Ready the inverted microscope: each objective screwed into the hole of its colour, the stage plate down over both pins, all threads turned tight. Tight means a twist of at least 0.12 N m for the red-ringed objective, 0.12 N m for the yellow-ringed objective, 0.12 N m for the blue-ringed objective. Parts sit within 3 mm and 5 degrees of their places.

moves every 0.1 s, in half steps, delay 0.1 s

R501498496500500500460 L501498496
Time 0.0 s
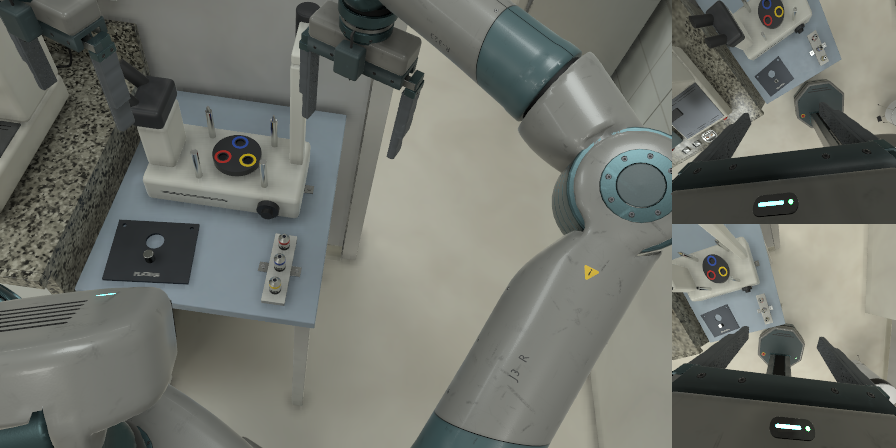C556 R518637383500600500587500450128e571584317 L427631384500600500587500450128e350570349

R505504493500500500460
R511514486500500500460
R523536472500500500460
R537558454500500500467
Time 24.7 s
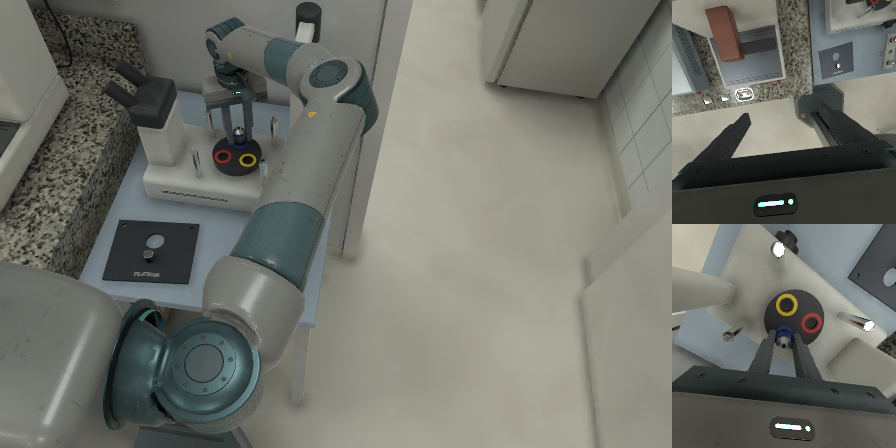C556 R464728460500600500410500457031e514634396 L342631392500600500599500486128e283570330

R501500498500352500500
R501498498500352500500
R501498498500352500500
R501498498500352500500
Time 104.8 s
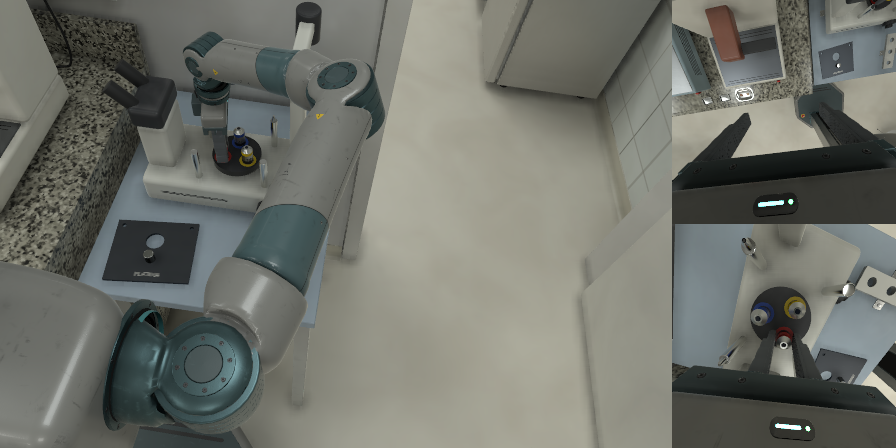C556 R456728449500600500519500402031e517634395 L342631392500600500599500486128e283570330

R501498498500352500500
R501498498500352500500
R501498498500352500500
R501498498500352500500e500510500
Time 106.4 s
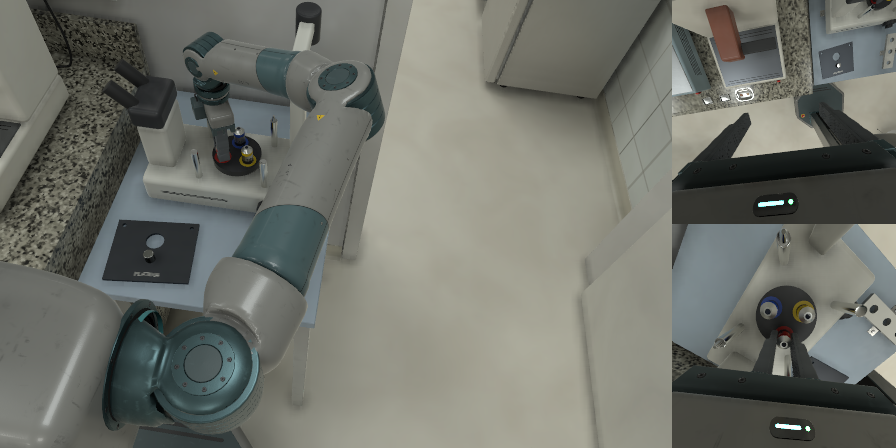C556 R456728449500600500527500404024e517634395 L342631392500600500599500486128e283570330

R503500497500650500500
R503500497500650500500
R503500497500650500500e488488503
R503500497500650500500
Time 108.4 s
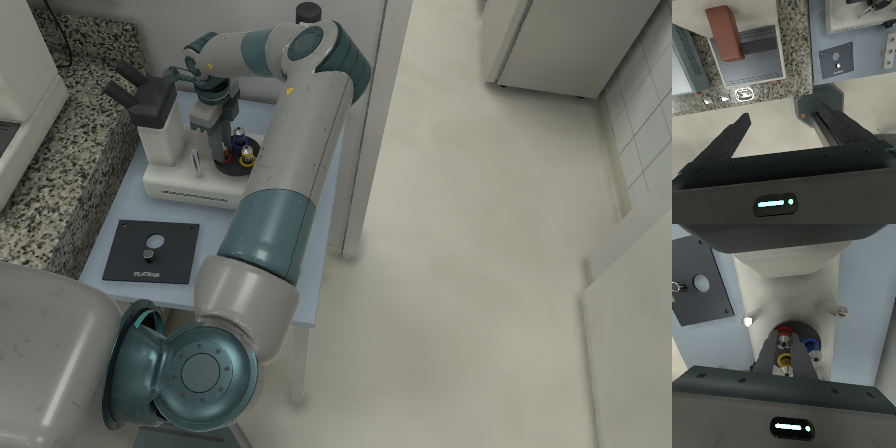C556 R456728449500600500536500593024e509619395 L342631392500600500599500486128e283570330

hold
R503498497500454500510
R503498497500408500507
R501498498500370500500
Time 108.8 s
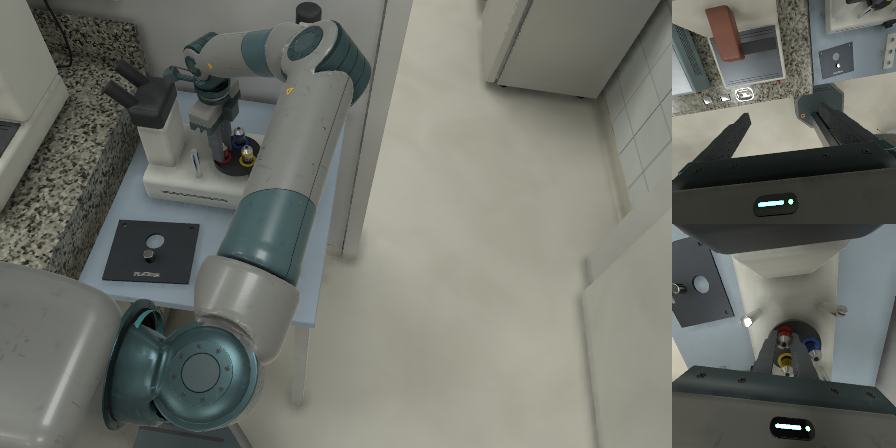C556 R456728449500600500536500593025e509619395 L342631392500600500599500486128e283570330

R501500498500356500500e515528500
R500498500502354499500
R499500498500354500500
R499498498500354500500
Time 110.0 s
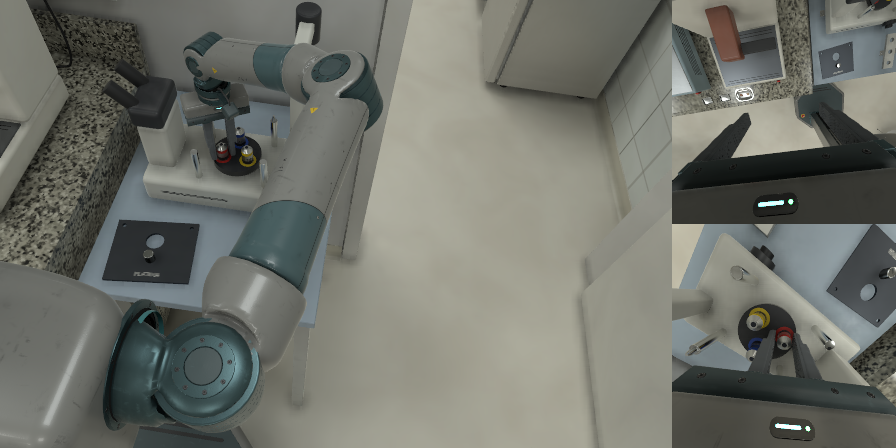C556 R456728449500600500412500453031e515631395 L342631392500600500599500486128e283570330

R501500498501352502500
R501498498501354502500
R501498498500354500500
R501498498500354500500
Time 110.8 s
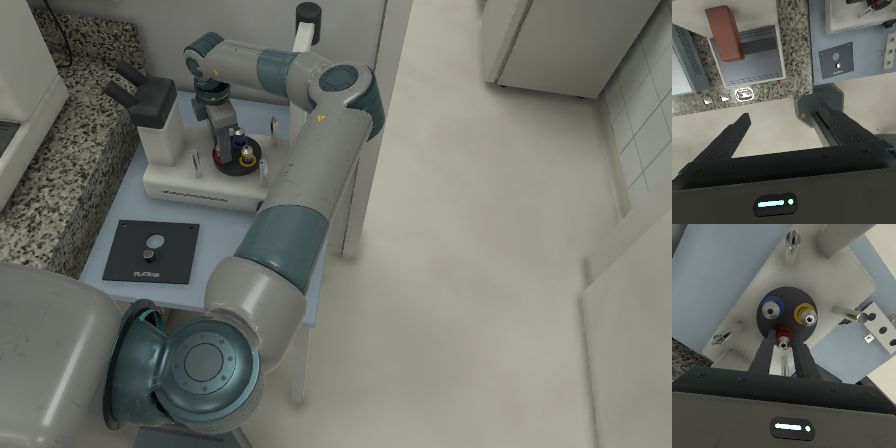C556 R456728449500600500554500416031e517635395 L342631392500600500599500486128e283570330

R501498498500368500469
R501500498500444500500
R501498498500532500500e496500501
R503498497500604500500
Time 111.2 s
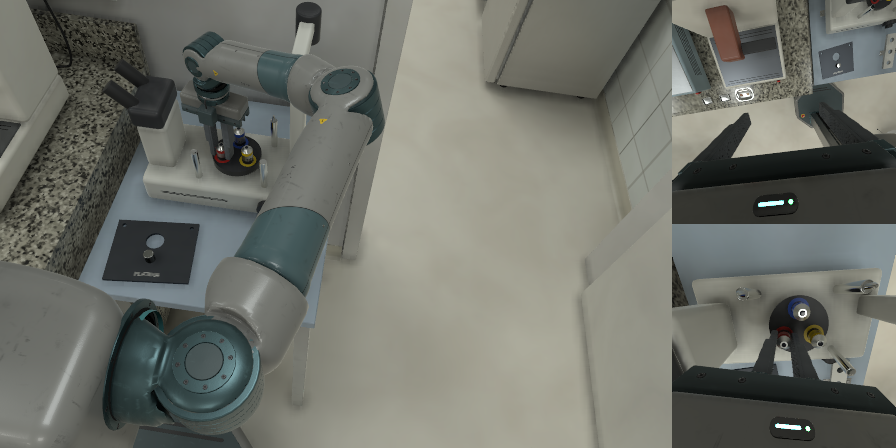C556 R456728449500600500595500468024e518637395 L342631392500600500599500486128e283570330

R503498497500636500500
R503498497500646500500e492488502
R503498497500648500500
R503498497500648500500
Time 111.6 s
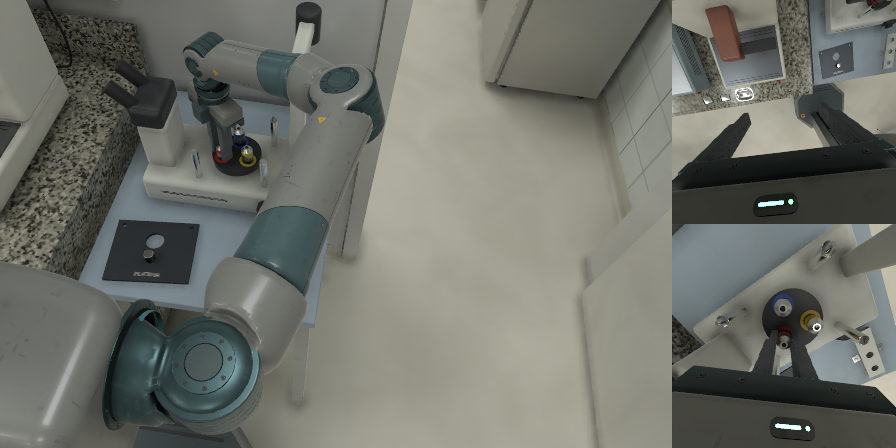C556 R456728449500600500561500420024e517636395 L342631392500600500599500486128e283570330

R503498497500648500500
R503498497500648500500
R503498497500648500500e488484503
R503498497500648500500
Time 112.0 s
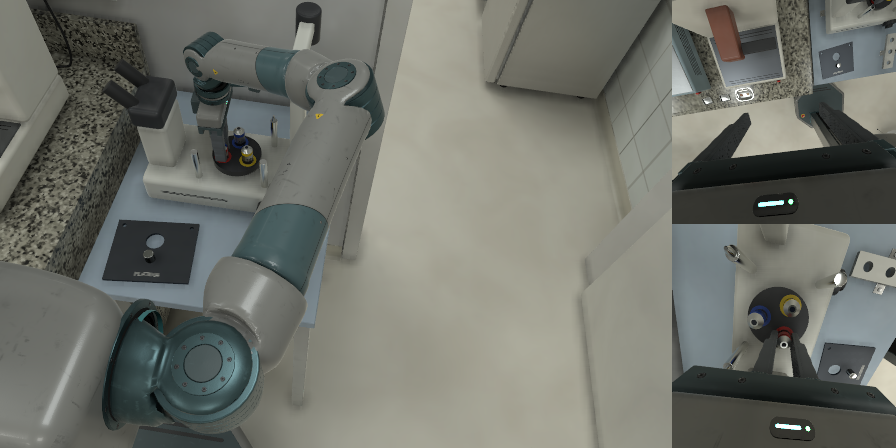C556 R456728449500600500494500400024e517634395 L342631392500600500599500486128e283570330

R503498497500648500500
R503498497500648500500
R503498497500648500500
R503498497500648500500
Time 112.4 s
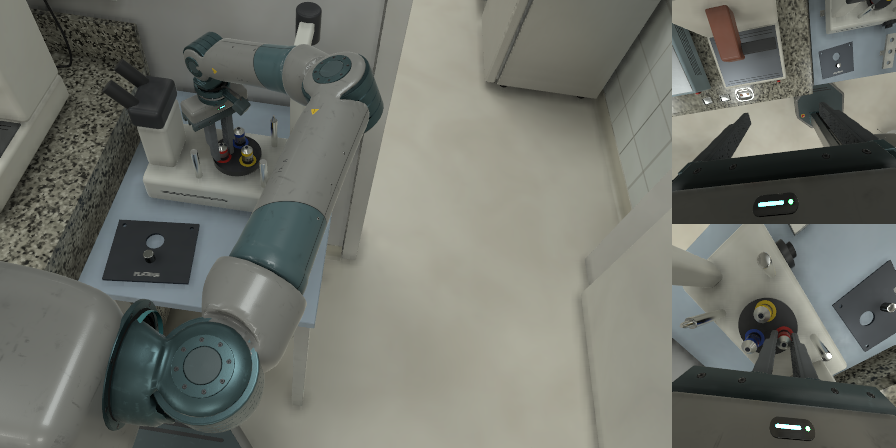C556 R456728449500600500417500445024e516631395 L342631392500600500599500486128e283570330

R503498497500646500500e488480501
R503498497500646500500
R503498497500646500500
R503498497500648500500
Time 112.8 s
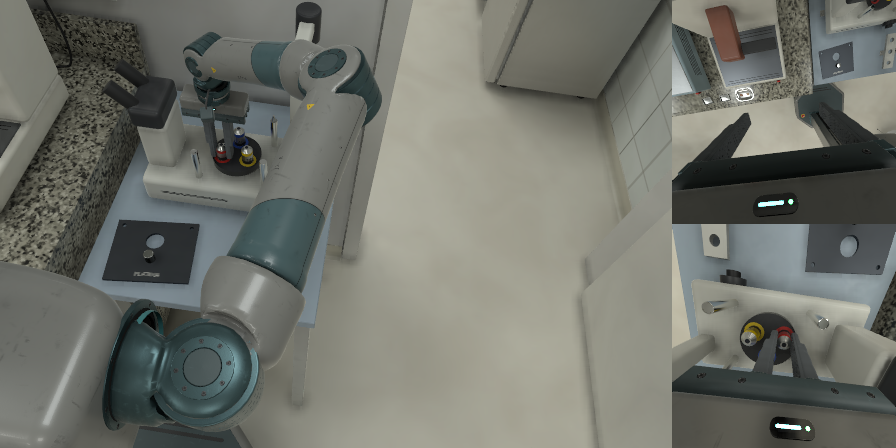C556 R456728449500600500401500513024e514628395 L342631392500600500599500486128e283570330

R503498497500648500500
R503498497500648500500
R503498497500646500500e478478504
R503498497500646500500
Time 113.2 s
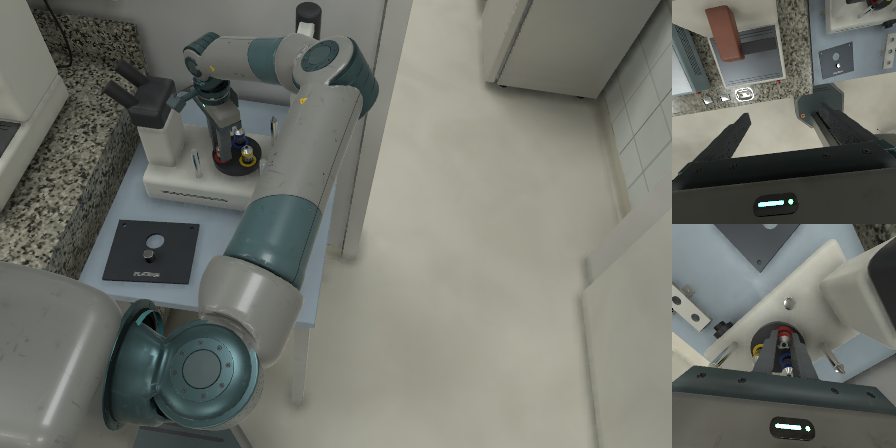C556 R456728449500600500450500587024e512624395 L342631392500600500599500486128e283570330

R503498497500640500500
R503498497500602500500
R503498497500558500500
hold
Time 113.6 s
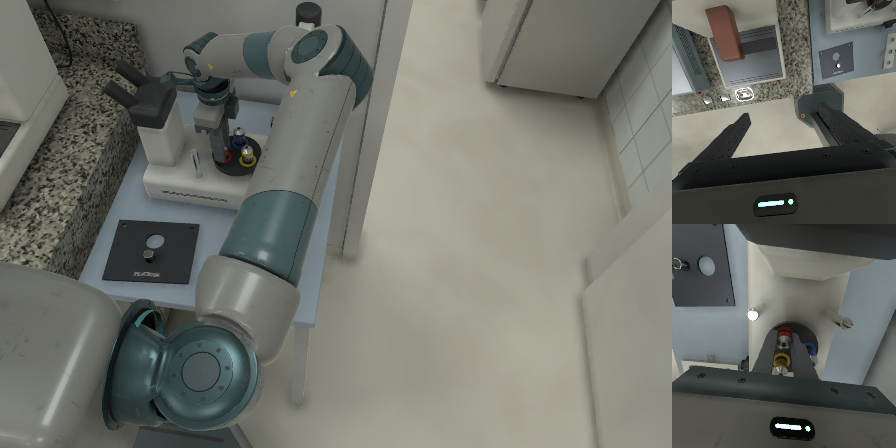C556 R456728449500600500523500597025e509620395 L342631392500600500599500486128e283570330

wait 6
R499498498
hold
hold
R499498498500502500510
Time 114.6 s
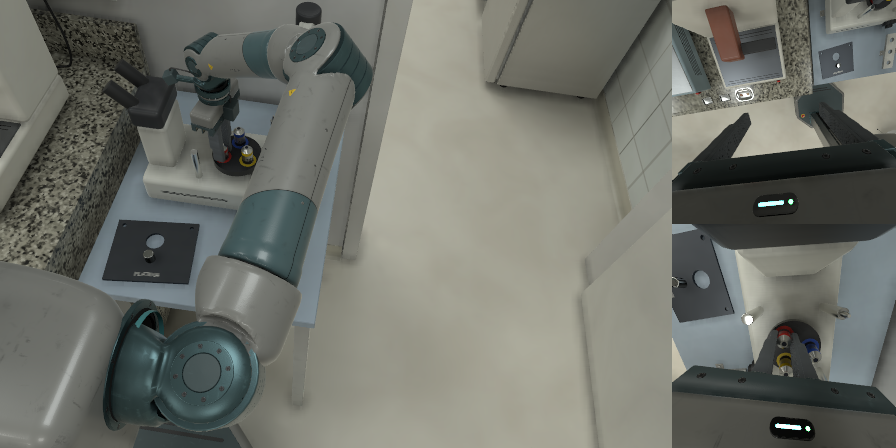C556 R456728449500600500532500595024e509620395 L342631392500600500599500486128e283570330

R499498498500502500507
hold
hold
R503492497500490500500
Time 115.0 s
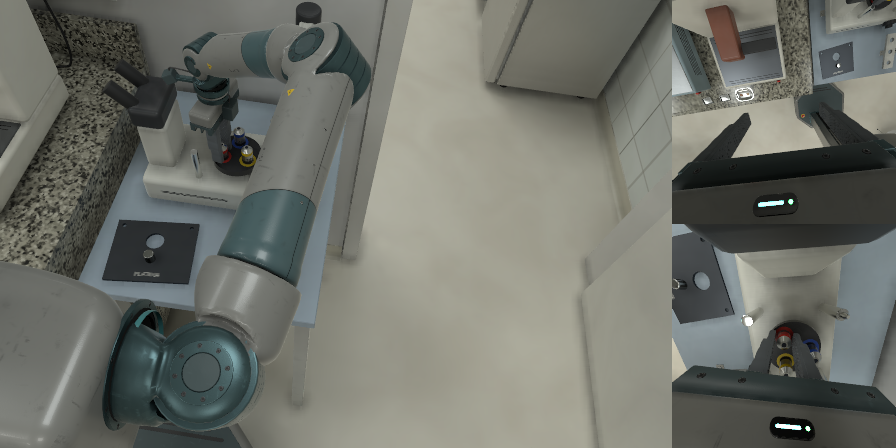C556 R456728449500600500533500595031e509620395 L342631392500600500599500486128e283570330

R503480497500472500500
R501454498500444500500
R501424498501416502500
R496402491501394502500
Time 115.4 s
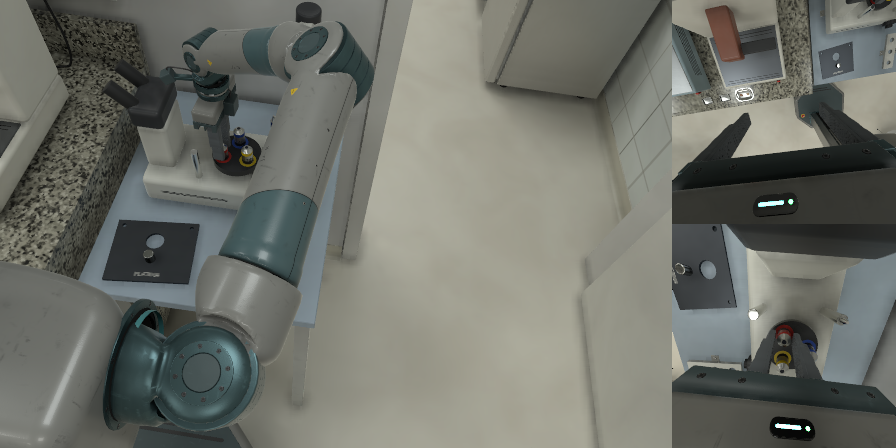C556 R456725449500600500515500599031e510619395 L342631392500600500599500486128e283570330

R488392476501382502500
R473408451500378500500
R455438423500376500500e509466487
R440470398500376500535
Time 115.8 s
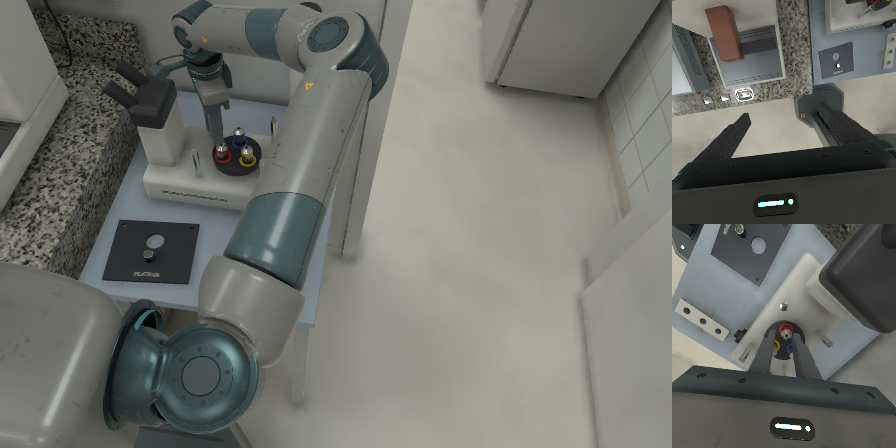C556 R453709444500600500452500588031e514613392 L342631392500600500599500486128e283570330

R430492384500376500500
R426504379500378500500
R426516379500378500500
R429530382500378500500
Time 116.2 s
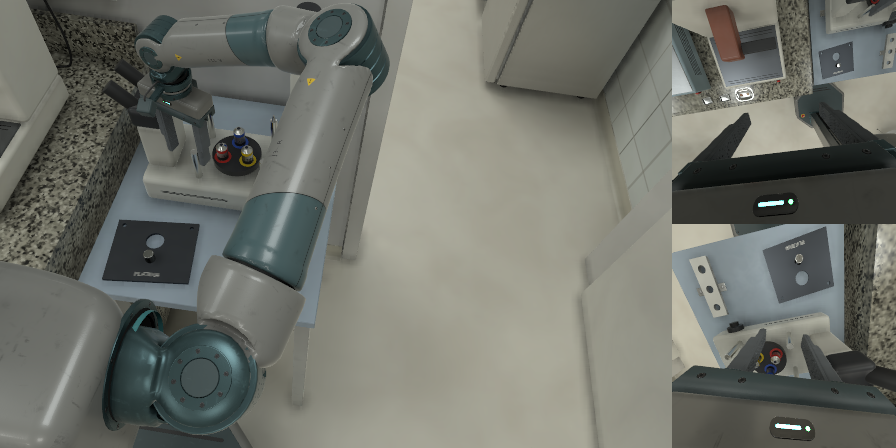C556 R442707427500600501407500537066e514609391 L342631392500600500599500486128e283570330

R432548386498378501500e462530520
R436566393498378501500e453540525
R441582402498378501500
R448594412500378500500
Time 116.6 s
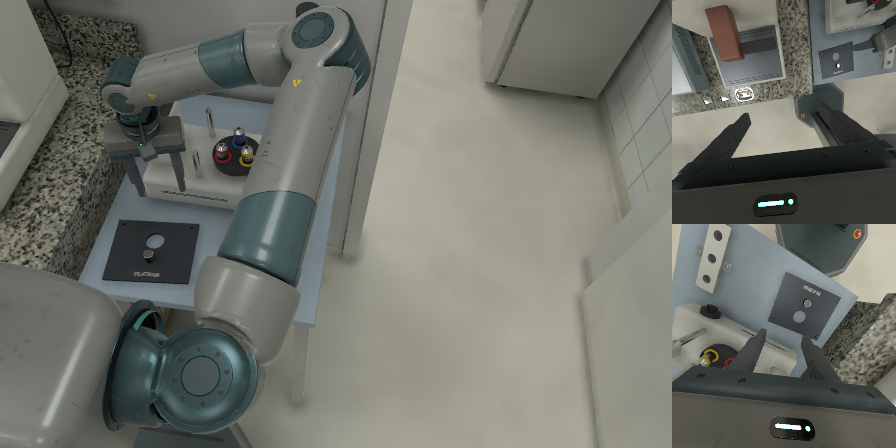C556 R432714411500600500403500477066e508613394 L342631392500600500599500486128e283570330

R455602423499378502500
R464596435498378501500e450572524
R472580449498376501500e457558518
R480558464500386500500e464538512
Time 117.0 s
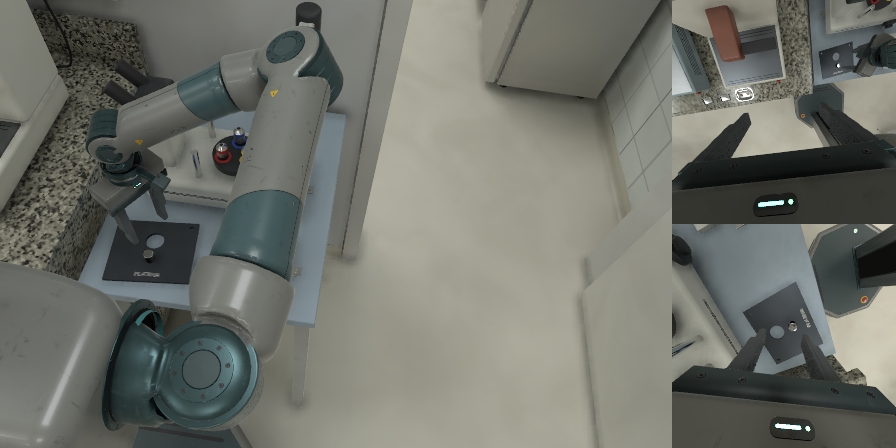C556 R424731397500600500446500416066e500624398 L342631392500600500599500486128e283570330

R488536476501406502500e477524506
R494520485501434502500
R498508492501464502500
hold
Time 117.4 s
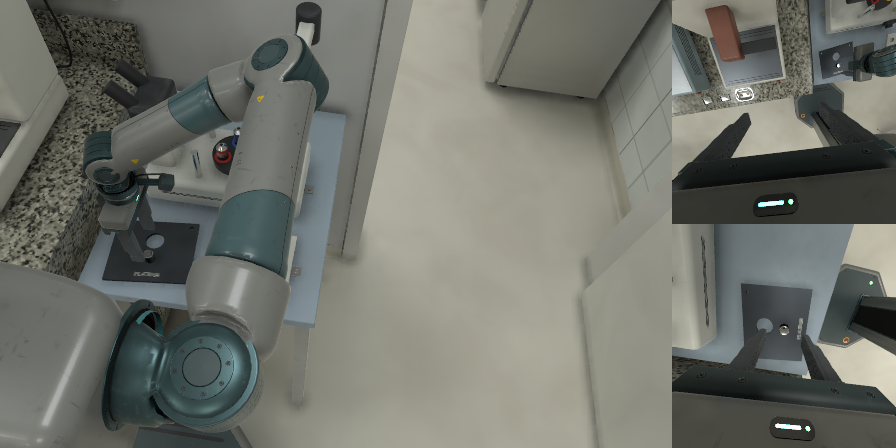C556 R421738393500600500494500400066e495629400 L342631392500600500599500486128e283570330

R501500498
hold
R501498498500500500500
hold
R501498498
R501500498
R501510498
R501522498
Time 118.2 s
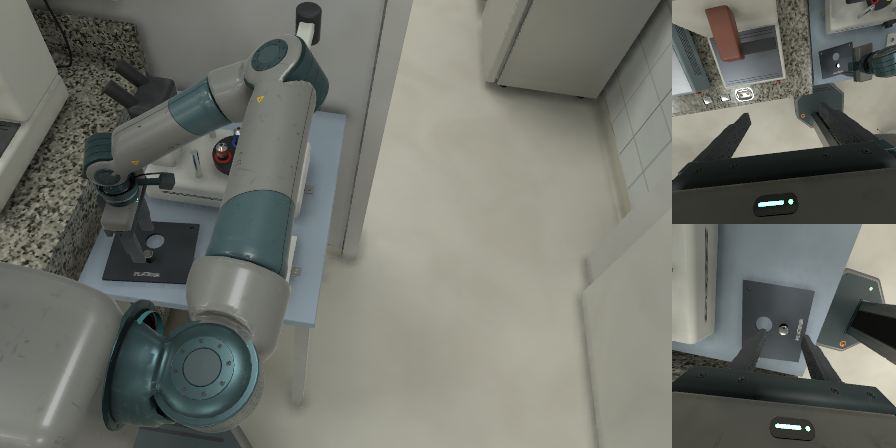C556 R421738393500600500498500400066e495629400 L342631392500600500599500486128e283570330

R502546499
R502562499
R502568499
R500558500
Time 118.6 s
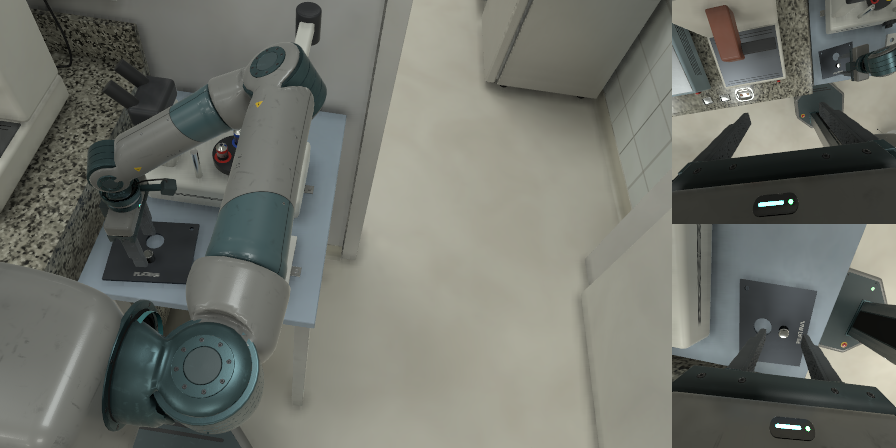C556 R421744393500600500498500400066e494634400 L342631392500600500599500486128e283570330

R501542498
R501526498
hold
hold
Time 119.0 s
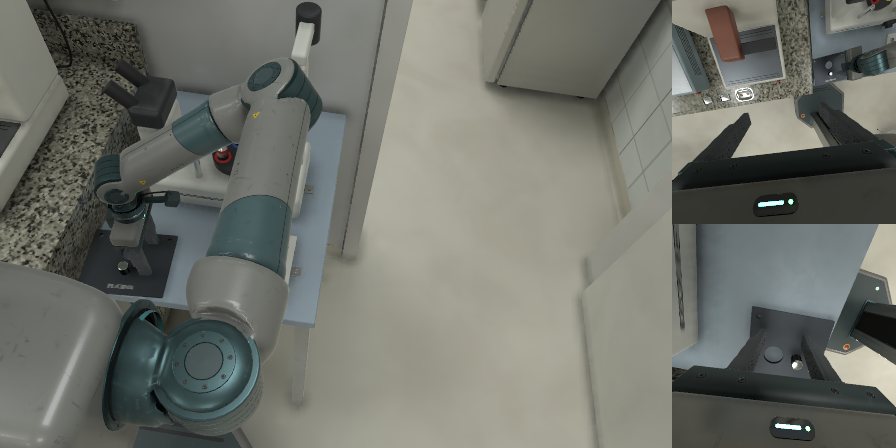C556 R421753393500600500498500400066e493640401 L342631392500600500599500486128e283570330

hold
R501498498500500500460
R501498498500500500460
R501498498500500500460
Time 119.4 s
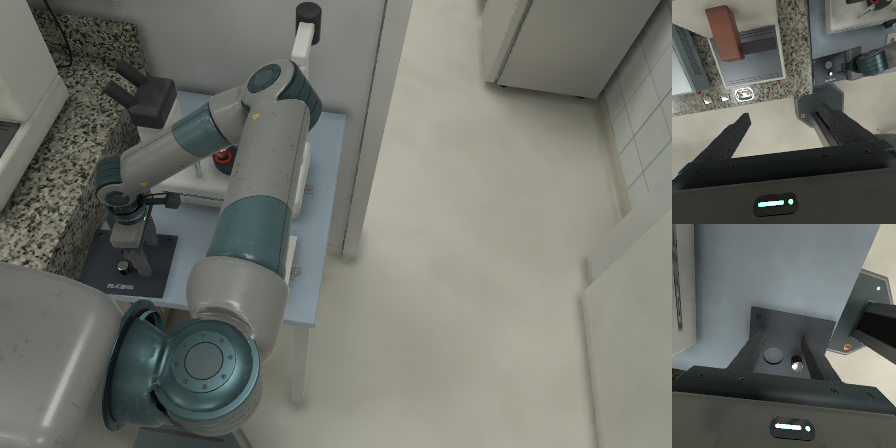C556 R421753393500600500498500400064e493641401 L342631392500600500599500486128e283570330

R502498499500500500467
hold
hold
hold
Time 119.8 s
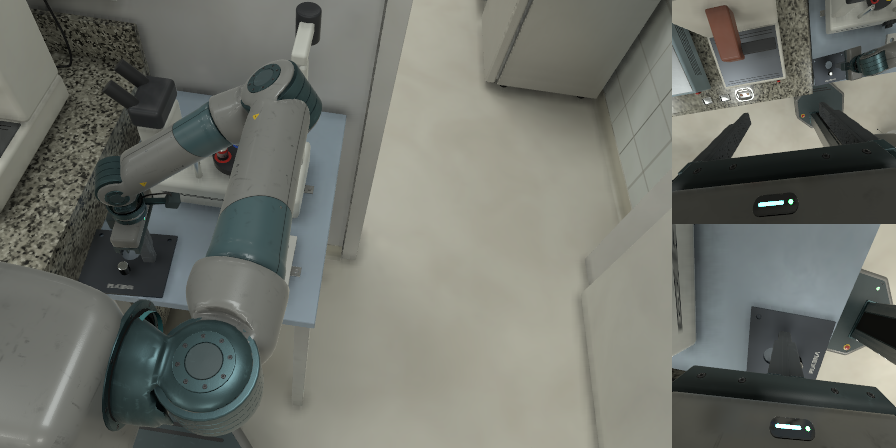C556 R421753393500600500498500400000e493641401 L342631392500600500599500486128e283570330

hold
R501486498502500499540
R501472496502500499540
R496450493500500500533e496462499
R486440487e494454500
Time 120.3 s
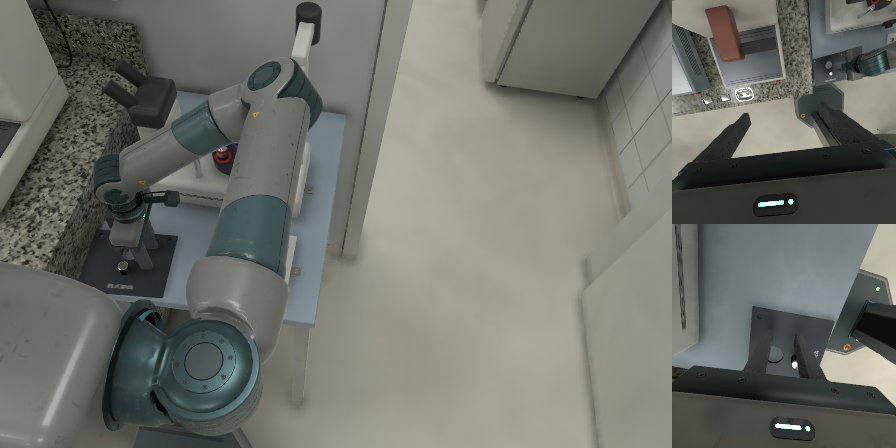C556 R421751393500600500498500400043e493640401 L342631392500600500599500486128e283570330

R462448475500502500500e468462502
R444470459
R438502454500504500500
R449528462
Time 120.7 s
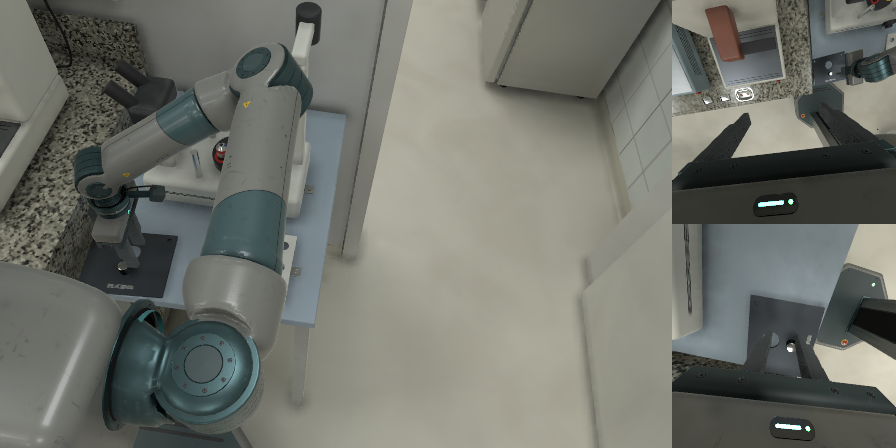C556 R416744390500600500497500400043e489634401 L342631392500600500599500486128e283570330

R469544477
R487548489501502502500
R497540497
R501528498
